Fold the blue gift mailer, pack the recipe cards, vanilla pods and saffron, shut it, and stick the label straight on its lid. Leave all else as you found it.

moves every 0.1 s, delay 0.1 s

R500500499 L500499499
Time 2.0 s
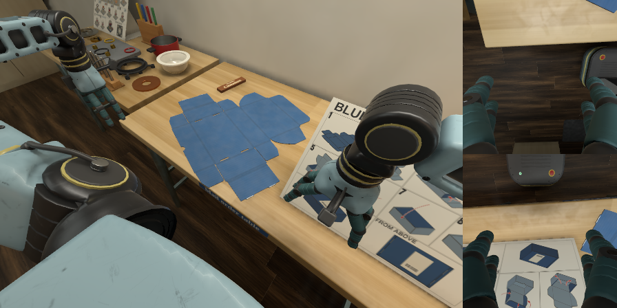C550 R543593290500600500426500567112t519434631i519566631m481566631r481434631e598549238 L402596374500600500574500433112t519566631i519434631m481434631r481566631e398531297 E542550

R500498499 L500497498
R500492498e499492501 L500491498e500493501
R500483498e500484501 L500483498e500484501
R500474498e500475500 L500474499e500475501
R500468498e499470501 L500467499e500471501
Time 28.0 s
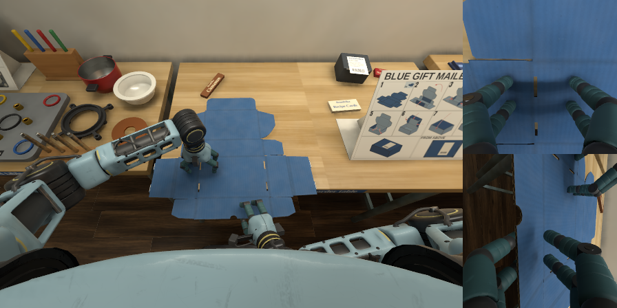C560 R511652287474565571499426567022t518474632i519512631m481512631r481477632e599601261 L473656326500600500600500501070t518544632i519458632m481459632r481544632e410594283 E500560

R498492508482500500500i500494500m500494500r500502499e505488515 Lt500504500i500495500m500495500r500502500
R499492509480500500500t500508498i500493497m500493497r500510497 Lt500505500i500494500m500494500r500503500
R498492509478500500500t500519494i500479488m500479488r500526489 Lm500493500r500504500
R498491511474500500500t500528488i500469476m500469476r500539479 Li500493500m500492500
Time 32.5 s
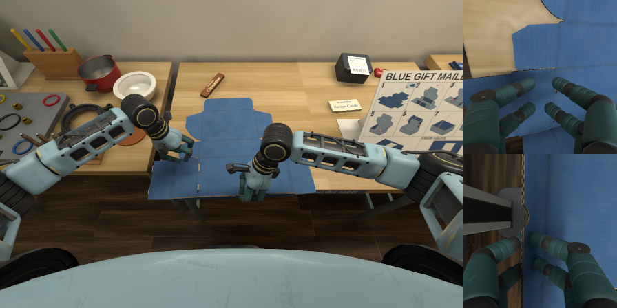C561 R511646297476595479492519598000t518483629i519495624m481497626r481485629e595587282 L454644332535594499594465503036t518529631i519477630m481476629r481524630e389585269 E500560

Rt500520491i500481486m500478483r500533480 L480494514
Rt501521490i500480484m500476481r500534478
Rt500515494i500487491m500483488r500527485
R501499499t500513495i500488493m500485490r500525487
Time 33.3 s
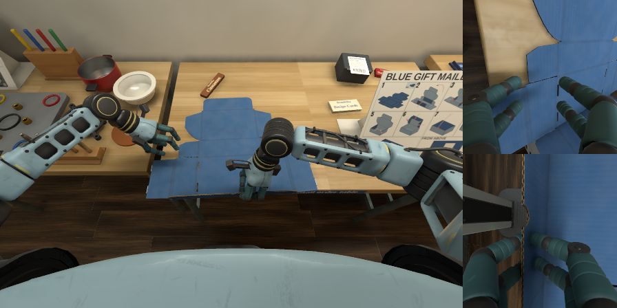C561 R511642298476595479492519598000t518483629i519495625m481498626r481485629e596586283 L447642337553585501585447502046t518531631i519469631m481469631r481531631e388585267 E500560

R496471504 L492506522505502474500
R497463505500502500500 L499510528507503466500
R499459505t500515494i500487491m500483489r500526486 L507514532508503462500
R500460505500502500500t500518492i500483487m500479485r500530482 L514516531508503463500
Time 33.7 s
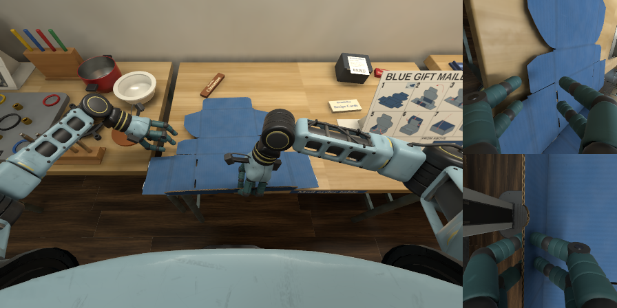C561 R509635299475595480493519598000t518483629i519495625m481498626r481485629e595584285 L445643343571570503570429498046t518531631i519469631m481469631r481531631e391589268 E500560

R500470503500501500500t500520490i500480484m500476481r500533479 L527512523506503471500
Rt500521489i500479483m500475479r500534477 L540507514504502481500
Rm500475480 L549502508502501490500
R501497499i500480484 L551500505501500494500
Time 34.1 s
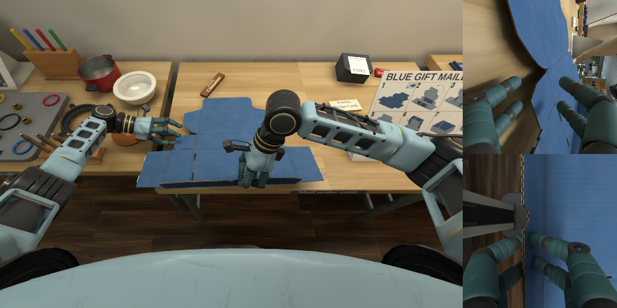C561 R509624300475595480494519598000t518483629i519495624m481498626r481486629e595581287 L453646352592539503539409491046t518531631i519469631m481469631r481531631e410596280 E500560

L550499505500500496500
R501500499 L548499505500500496500
R501510498 L536499504500500497500
R500520496 L522499501
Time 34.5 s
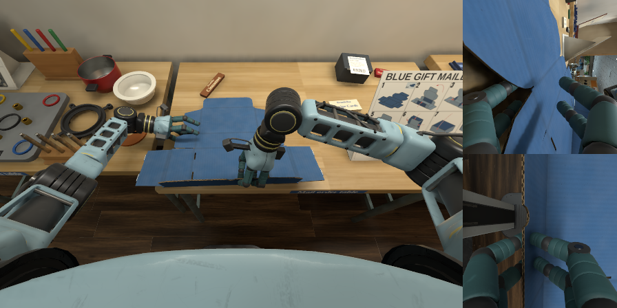C561 R509624301475595480494519598000t518483629i519495624m481498626r481486629e595581287 L467646354594535503535407490046t518531631i519469631m481469631r481531631e415597282 E500560

R500529494
R499532493
R500534493i500479484m500477482r500536476
R500534493 L501499499500500500500
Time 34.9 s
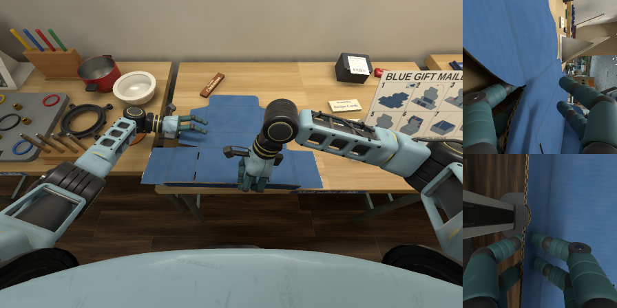C561 R509632299475595480495519598000t518484628i519495624m481497626r481485630e595583285 L472646354594533503533406490047t518531631i519469631m481469631r481531631e418598282 E500560

R500534493
R501533493
R500525494
hold
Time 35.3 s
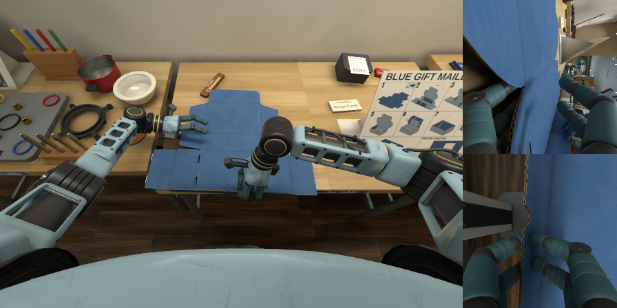C561 R509642298475595480495519598000t518483628i519495624m481497626r481485630e595587282 L472646355594533503533406490047t518531631i519468631m481469631r481531631e418598282 E500560

hold
hold
Lm500501499
hold
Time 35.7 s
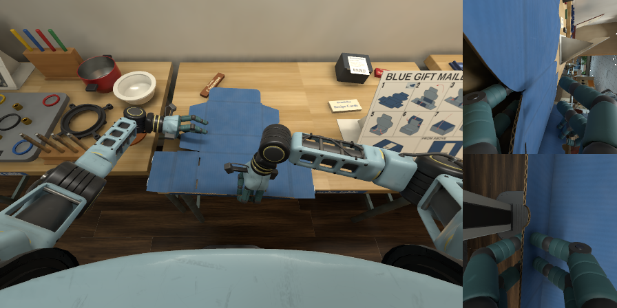C561 R509646297474595481495519598000t518483628i519495624m481497626r481485630e595588281 L472646355594533503533406490047t518531631i519469631m481468631r481531631e418598282 E500560

hold
R501500498i500480485
hold
R500500497 Lm500501500
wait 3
Rt500517492i500484489m500481486r500531481
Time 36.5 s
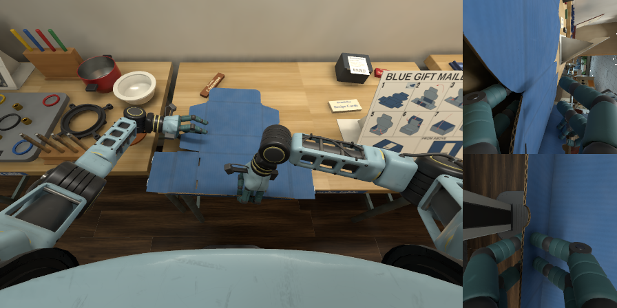C561 R509646297474595481495519598000t518484628i519496624m481497626r481485630e595588281 L472646355594533503533406490047t518531631i519469631m481468631r481531631e418598282 E500560

Rt500507498i500494497m500492496r500513495
Rt500499500i500501500m500501500r500499500
Rt500497500i500503500m500503500r500497500 Lm500502500
Rt500496500i500505501m500505500r500496500 Lm500502501
Rt500483501i500531505m500530503r500484500
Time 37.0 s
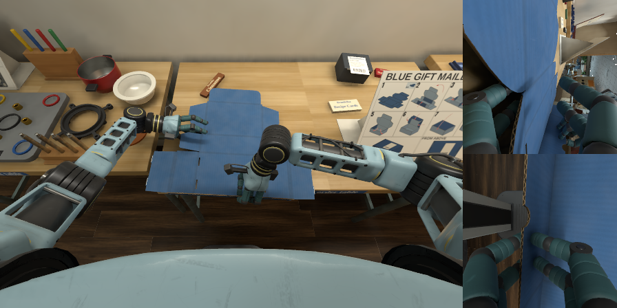C561 R509646296475595480494519598000t518481629i519497624m481499626r481482631e595588281 L472646355594533503533406490047t518531631i519469631m481469631r481531631e418598282 E500560

Rt500466501i500547506m500543504r500469499
Rt500467501i500547505m500545504r500468500
Rt500482500m500531501r500479500 Lm500499500
Rt501497500i500516500m500517500
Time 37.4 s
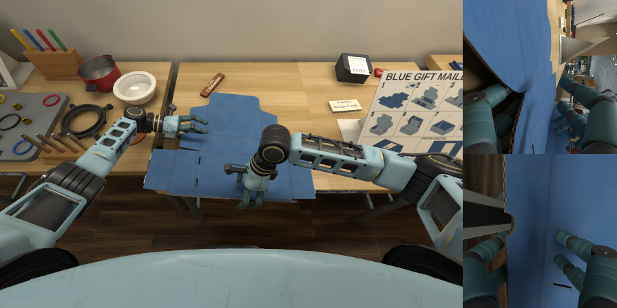C561 R509646296475595480494519598067t518452631i519535631m481534631r481458631e594588282 L473646355594533503533406490047t518531631i519469631m481470632r481531631e418598282 E500560

Ri500507500
hold
Ri500502500
Rm500501500
R501498499
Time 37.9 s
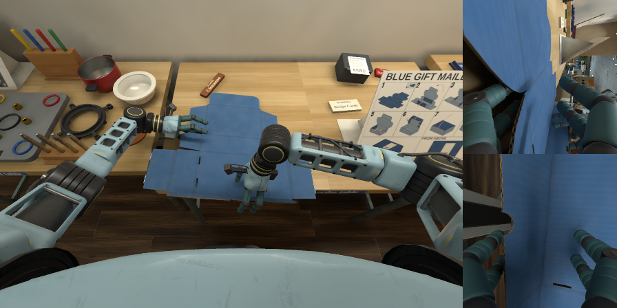C561 R509646296475595480494519598086t519449631i519551631m481551631r481449631e594588282 L472646355594533503533406490047t518531631i519469631m481469632r481531631e418598282 E500560

R501486499e502492505
R500471500501499500500
R499463503502494499500
R497464507504487498500
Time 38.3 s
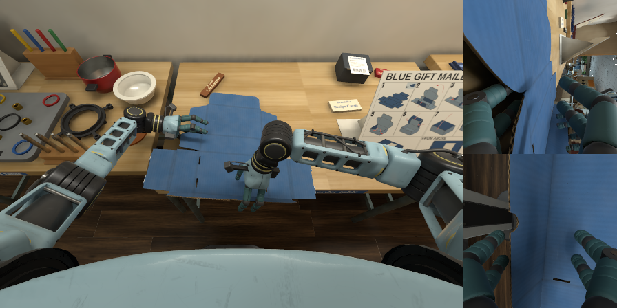C561 R509640297475595481493518598086t519449631i519551631m481551631r481449631e595585283 L472646355594533503533406490047t518531631i519469631m481469632r481531631e418598282 E500560

R496475512507478496500
R495486516510470495500
R494494519511466495500
R494498520512464494500
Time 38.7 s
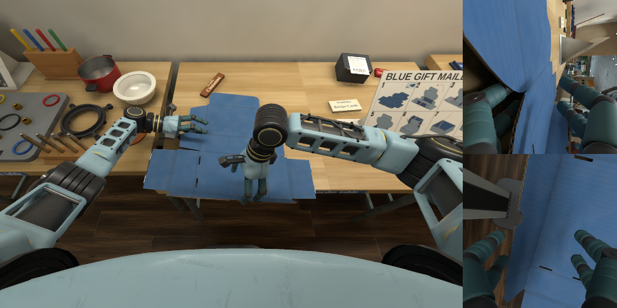C561 R508633302485597484466510594086t519449631i519551631m481551631r481449631e590582290 L473646355594533503533406490047t518531631i519469631m481469632r481531631e418598282 E500560

R494500520512463494500
R494501520512463495500
R496505519512461495500
R497510520511459496500
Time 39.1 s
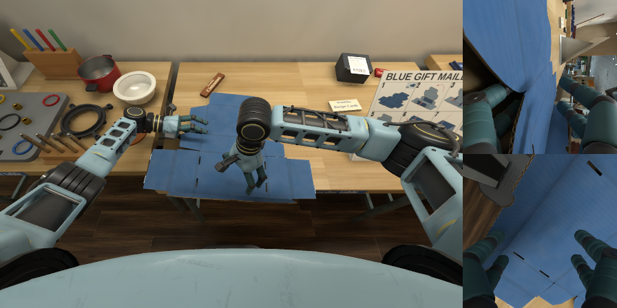C561 R506634309496600492432502573086t519449631i519551631m481551631r481449631e583579295 L473646355594533503533406490047t518531631i519469631m481469632r481531631e418598282 E500560

R501520518509456497500
R505531516506453498500e496497503
R508540514504452499500e498500501
R510544512502454500500
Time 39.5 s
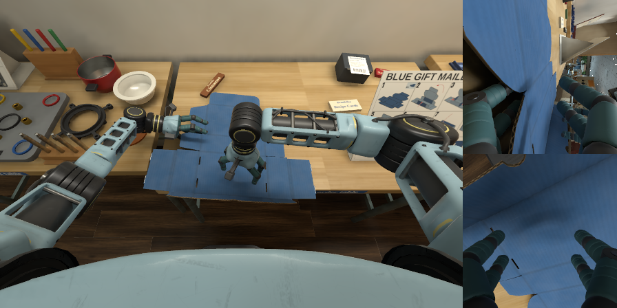C561 R507641314500600499407500538086t519449631i519551631m481551631r481448631e581578296 L473646355594533503533406490047t518531631i519469631m481469632r481531631e418598282 E500560

R508543508501465500500
R506538504500478500500
R503531501
R501523499 Lm500500499
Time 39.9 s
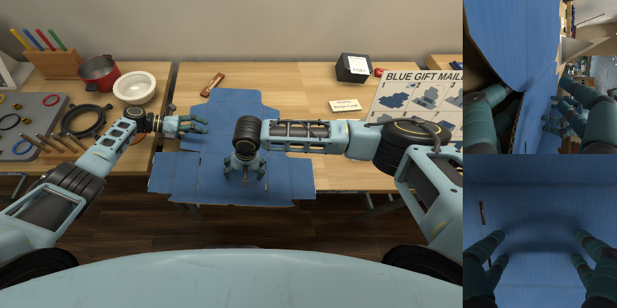C561 R509654317500600500400500501086t519449631i519551631m481551631r481448631e580580296 L472646355594533503533406490047t518531631i519468631m481467632r481531631e418598282 E500560

R501517498500499500500
Lm500508498
Lm500511499
Rr500501501 Li500503500m500513498
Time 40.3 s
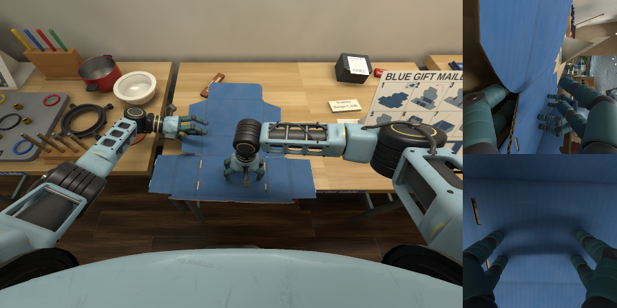C560 R509656318500600500400500500087t519448630i519551631m481551631r481447631e580581296 L473647355594533503533406490048t518531631i519467631m481460631r481531631e419598283 E500560

Rt499501501r500502501 Lm500514498
Ri500502501 Lm500516498
Rm500501501 L504497501i500503500m500517498
L510494502500501500500m500518498
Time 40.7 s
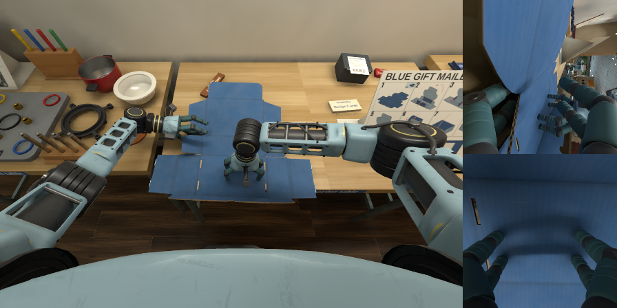C560 R509656318500600500400500500087t519448631i519551631m481551631r481447631e580581296 L473647355594533503533406490047t518531631i519468631m481462631r481531631e419598283 E500560

L514489499505504498500m500519498
Rt499501501m500502500r500503501 L513484493515511495500i500500499m500520497
Ri500503500 L509481485525516493500i500499500m500521497
L504480478532518493500m500519497e487504489
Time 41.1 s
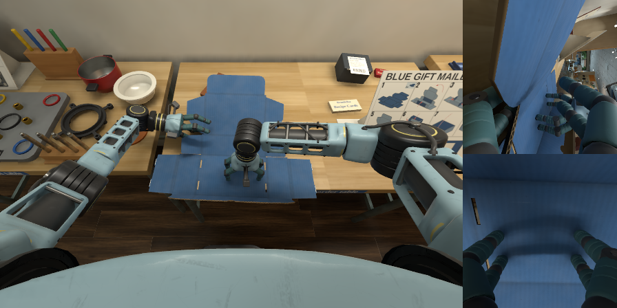C560 R509656318500600500400500500087t519448631i519551631m481551631r481447631e580581296 L476643353596530498528407476045t518531631i519470631m481467631r481531631e419598283 E500560

L501481473536516494500m500517497e479508479
Ri500503500r500503500 L500484470539514495500
Rm500502500 L499487469539512495500
L499491469539511495500
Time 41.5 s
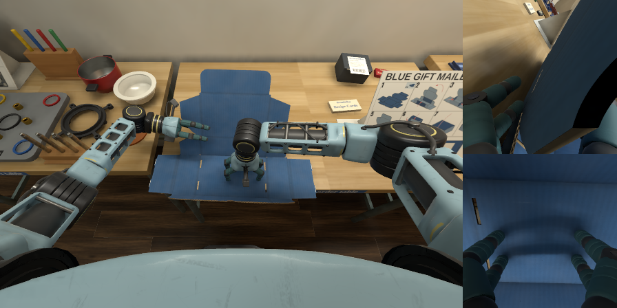C560 R509656318500600500400500500087t519448631i519551631m481551631r481448631e580581296 L476638345596526494517425436046t518531631i519469631m481472631r481531631e412601276 E500560

Rt499501500 L498495469537511496500m500512498
Ri500503500 L498498469537511498500m500510498
L498500470537511500500m500509498
Ri500503500 L498503470537511501500m500507498
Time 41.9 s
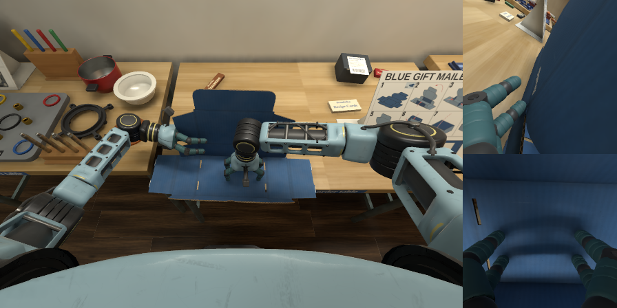C560 R509656318500600500400500500087t519449631i519551631m481552631r481449631e579581296 L475637336596526494506458409046t518531631i519469631m481474631r481531631e407604266 E500560

Rt499501501r500502501 L498506471536511501500m500506499
L498509473535511501500m500505499
L498511474533511501500m500506499
L498513476531511502500m500507499
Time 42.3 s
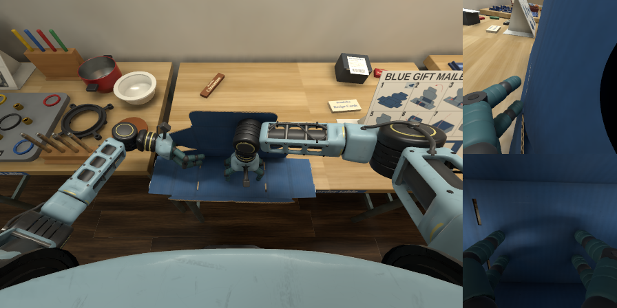C560 R509656318500600500400500499087t518449631i519551631m481552631r481449631e579581296 L474638328595529494496492400046t518531631i519469631m481469631r481531631e404605260 E500560

L499512484525509501500
L500507499516506499500m500513498
Rt499500500 L501503514503502496500m500514498
Rm500501500 L502500526490498495500i500509499m500514498
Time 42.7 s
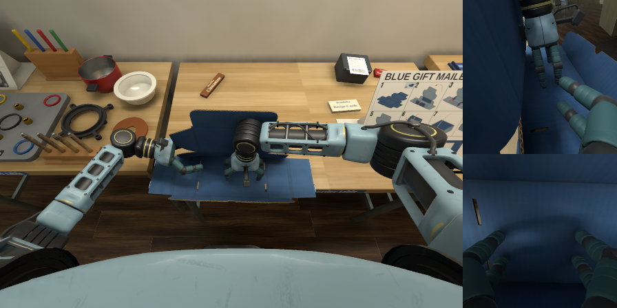C560 R509656318499600500400499499087t518449631i519551631m481552631r481449631e580581296 L473640325595531495488520403053t518531631i519462631m481466631r481531631e403606256 E500560

L503500532482496495500i500509499m500513498
Rr500501501 L503503535479495498500i500507499
L494505532482495500500i500501500
L477506524488496501500i500499500m500504499
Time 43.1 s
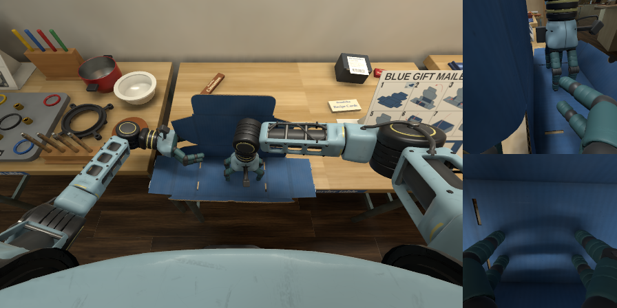C560 R509656318500600500400500499087t518449631i519551631m481552631r481449631e579581296 L474640335597525493492505400044t518531631i519471631m481476630r481531631e409606264 E500560

L459506517i500498500m500501500
L448506512497498502500i500499500m500497500e489485514
Rt500500501m500500501 L443505510m500492501
L443505509500499502500m500492501
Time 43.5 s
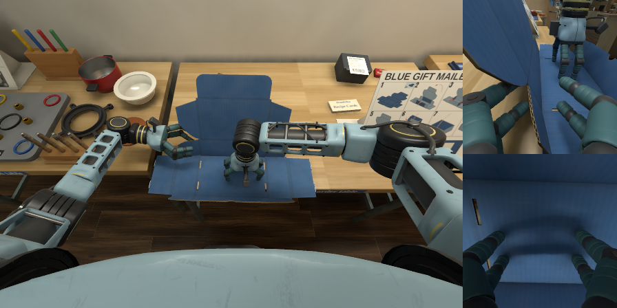C560 R509656318500600500400500499087t518449631i519551631m481552631r481449631e579581297 L460642341596526494495497400047t518531631i519468631m481476630r481531631e409602272 E500560

L451504507m500493501
Rr500501500 L468503505
Ri500504500
Rm500501500r500501500
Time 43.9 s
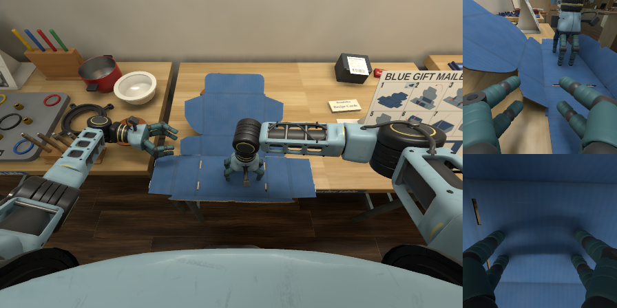C560 R509656318500600500400500499087t518448631i519551631m481551631r481449631e579581296 L447643342596526495495498400047t518531631i519468631m481469631r481531631e408598276 E500560

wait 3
Ri500504500
Rt500501500 L501501501
L502501502
hold
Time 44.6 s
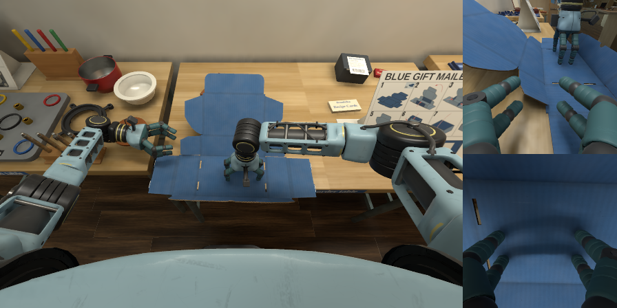C560 R509656318500600500400500499087t518448631i519551631m481552631r481449631e579581296 L447644343596527495495497400047t518531631i519468631m481469631r481531631e408598277 E500560

Ri500504500
L501501501
Rr500500501
hold
Lt500499500i500501500m500501500r500499500
L498499503507503502500t500488500i500512500m500512500r500489500
L494497507519507506500
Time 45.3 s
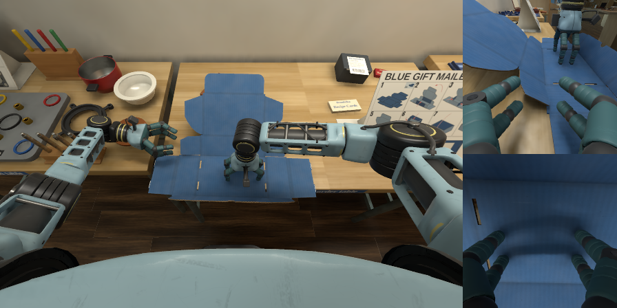C560 R509656318500600500400500499087t518448631i519551631m481552631r481449631e579581296 L447644343596527495495497400047t518531631i519468631m481469631r481531631e408598278 E500560

L490496511530512509500t500488500i500512500m500512500r500489500
Rt501500500 L487495513536515511500t500488500i500512500m500512500r500489500
L487495513538516511500t500495500i500510500m500510500r500489500
Rr500499500 L488496513538517511500t500495500i500505500m500505500r500496500
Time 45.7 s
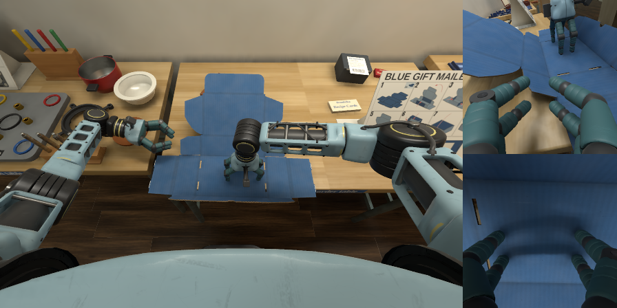C560 R509656318500600500400500499087t519448631i519551631m481552631r481449631e579581296 L444643346593537493482527405015t518515631i519483631m481484631r481517631e407595280 E500560

L490498513538518511500t500497500i500504500m500503500r500495500
L492500513538519512500t500496499i500504499m500504499r500496499
Rm500500499 L495504513536520513500t500491496i500513495m500513495r500487495
L498507512535522513500t500497499i500504499m500504499r500496499
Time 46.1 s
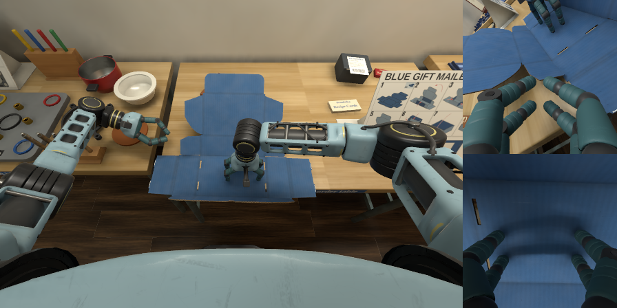C560 R509656318500600500400500499087t519448631i519551631m481552631r481449631e579581296 L441642349587549494463556426007t518511631i519488631m481488631r481512631e406593281 E500560

Rt500501500 L502511511533523514500t500502501i500498501m500498501r500502501
L506514510532525515500r500504502e500497503
Ri500505500m500500501 L508517510532525516500e500498502
L509519510531526517500
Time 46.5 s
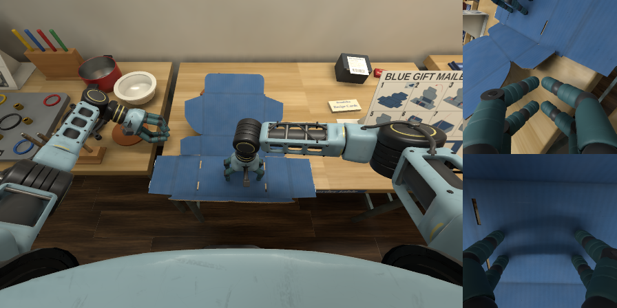C560 R509656318500600500400500499087t519448631i519551631m481552630r481449631e579581296 L441646353575565495437570468004t518510631i519490631m481490631r481510630e406591282 E500560

L516517511525521514500
Rt500501501 L526513514516513509500
L536510517
L541508518
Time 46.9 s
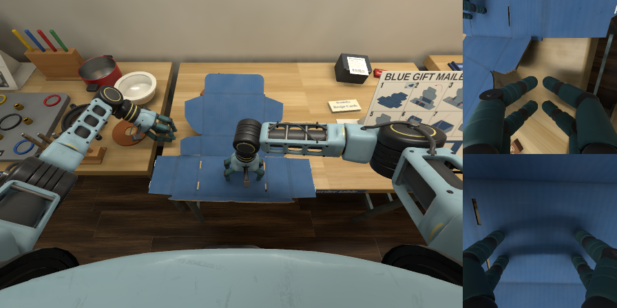C560 R509657318499600500400499499087t519448631i519551631m481552631r481449631e579581296 L445651356565576498424565500005t518511631i519489631m481490631r481511631e408592283 E500560

L536506508
Rt499501501 L525503491
Rr500499501 L514502475
L510500466
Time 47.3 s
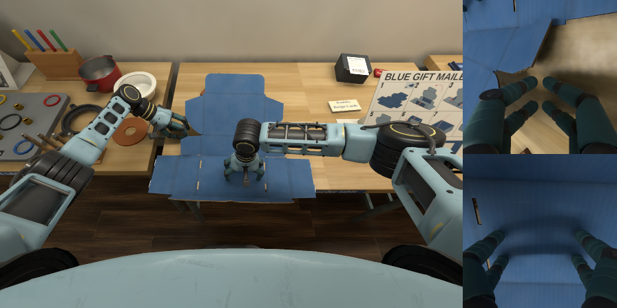C560 R509656318500600500400500499087t519448631i519551631m481552631r481448631e579581296 L455654359564577499423564502005t518511631i519489631m481491631r481511631e414593286 E500560

L509501462
Ri500505499 L512501462499498500500
Ri500501500m500498500r500501500 L514500463499497500500
Rt500504501i500493501m500492501r500507501 L516500464499495499500e478506470
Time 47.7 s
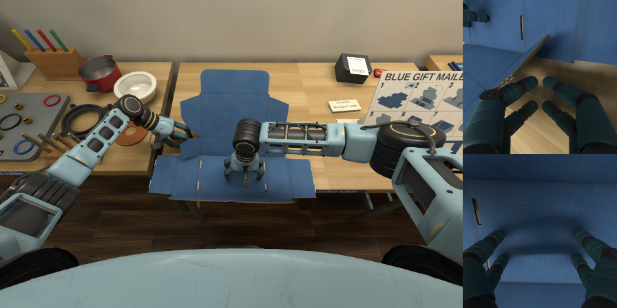C560 R509656318500600500400500499087t519448631i519551631m481551631r481448631e579581296 L459654347564577500423564501005t518511631i519490631m481490631r481511631e404598273 E500560

Rt500508501i500487501m500487501r500513501 L517500465500495499500
Rm500486501 L517501465500495499500
Ri500488501m500488501 L519500471500493499500
Ri500489501m500490501r500511501 L523500482499490499500
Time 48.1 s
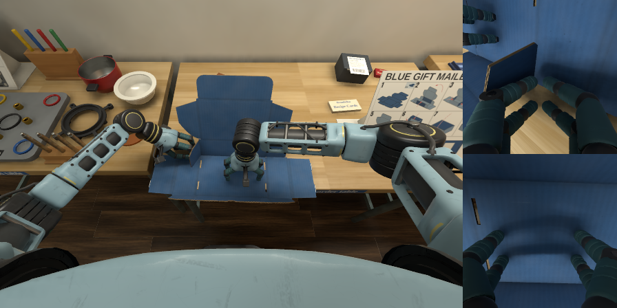C560 R509656318500600500400500499087t519448631i519550631m481550631r481449631e579581296 L463653337564577503423564497005t518511631i519489631m481490631r481511631e399599266 E500560

Rt500507500i500492501m500492501r500509501 L526500492499487500500i500498501
Rt500505500i500494501m500495501r500506501 L528500497499486500500
Ri500496501m500496501r500505501 L528500501500486500500
Rt500502501i500497501m500498501r500503501 L528500504500489500500i500500499m500494502
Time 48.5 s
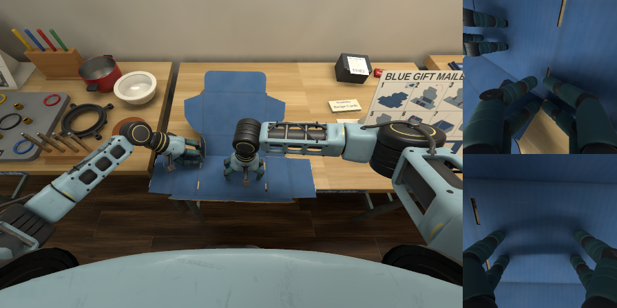C560 R509656318500600500400500499085t519449631i519550631m481549631r481449631e580581296 L471653333563577512425564485006t518511631i519489631m481495629r481511631e399601261 E500560

Ri500498501 L528500508500490500500i500500499m500492503
Rt500501500m500499500r500502500 L528501510500492499500i500501500m500495502
Ri500499500 L522501510500494500500m500499500
Rm500500501r500501500 L514501506500496500500m500501500
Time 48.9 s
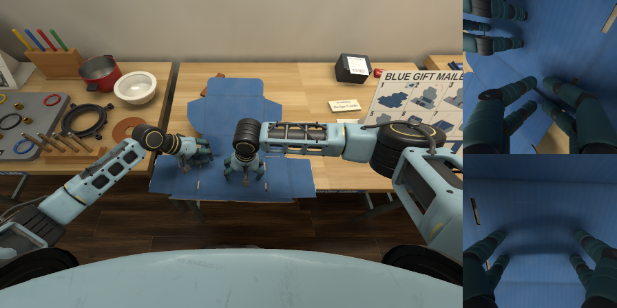C560 R509656318500600501400500499085t519449631i519550631m481549631r481449631e579581297 L479653335561577518426564478006t518511631i519489631m481488631r481510630e402603262 E500560

L494501500500501500500r500503502
Ri500499501m500500501 L470502493500507500500
Rt500500501 L452502488500514500500
R502512498i500499501 L444501484500519500500r500503502
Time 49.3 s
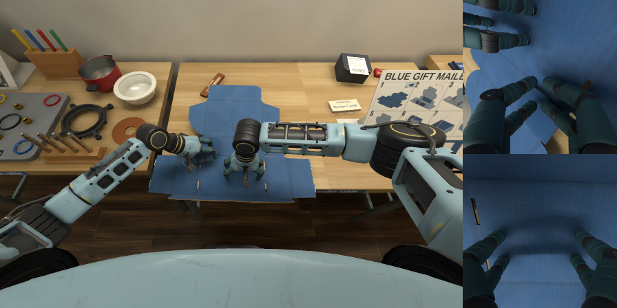C560 R508656318500600501400500499085t519449630i519551631m481550631r481450631e579581296 L479653335561577519427564477005t518511631i519489631m481489631r481509631e402603262 E500560

L444500480500522500500r500503501
L445500476500523500500r500501500
Rm500501500 L449500467500519500500r500499499
L454500457
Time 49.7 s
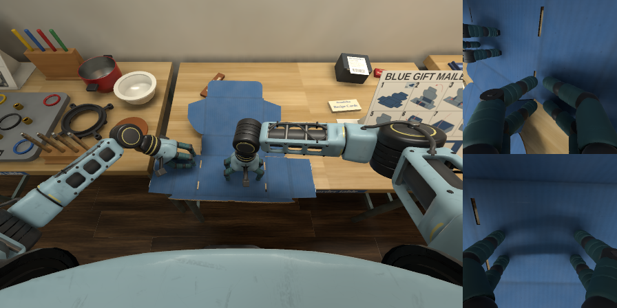C560 R509656318499600500400499499085t519449631i519550631m481550631r481449631e579581296 L459653328564577504423564496005t518511631i519489631m481489631r481512632e391596257 E500560

L461500446499507500500
L466500440
L474499436
L483499433
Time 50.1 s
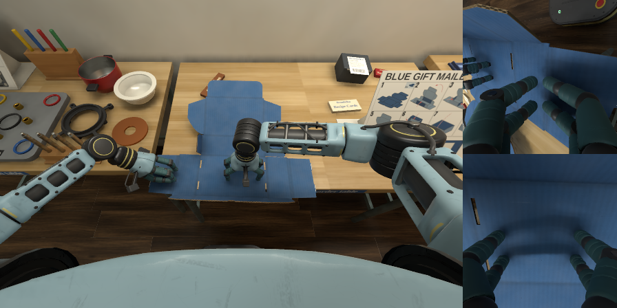C560 R509656318500600500400500499085t519449631i519550631m481549631r481449631e580581297 L446653311564577499423564502005t518511631i519489631m481489631r481511631e380584245 E500560

L494499432
L502500432
L518500446
L539500468
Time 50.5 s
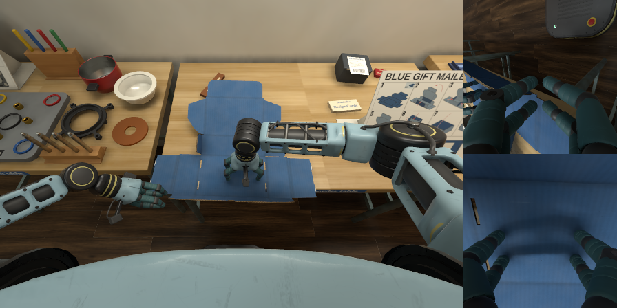C560 R509656319500600500400500499085t519449631i519550631m481549631r481449631e580581297 L443653293564577499423564502005t518511631i519489631m481489631r481511631e374570239 E500560

L545499496
L537499519
L523499534
L514500540
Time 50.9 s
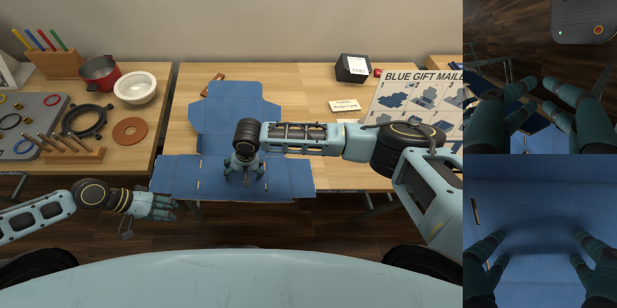C560 R509656318500600500400500499085t519449631i519550631m481550631r481449631e579581297 L455653288564577498423564502005t518511631i519489631m481489631r481511631e377578238 E500560

L514500541500501500500
L519500539500503500500
L524500537500506500500
L526500536500507500500
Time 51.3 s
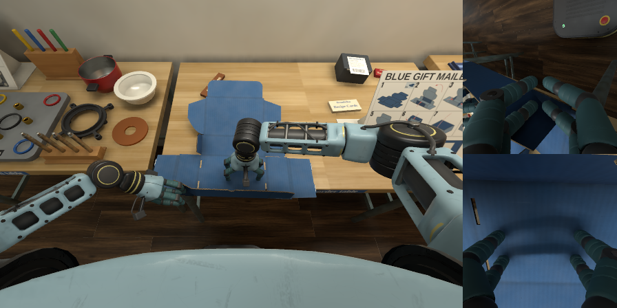C560 R509656318500600500400500499085t519449631i519550631m481550631r481449631e580581297 L459653299564576497424565503005t518511631i519489631m481490631r481511631e382587242 E500560

L530499532501509503500
L535498524501511508500m500497501
L537498512502512510500
L535498501502510509500i500496501m500499500
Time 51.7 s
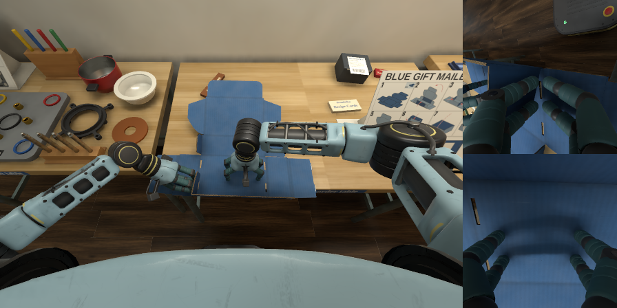C560 R509656318500600500400500499085t519449631i519550631m481550631r481449631e580581296 L467653309562578491423563511002t518511631i519493630m481490631r481511631e391597252 E500560

L531499492502507507500i500494502
L527499487501505504500i500494502
L521500488501503503500i500494502
L513500492
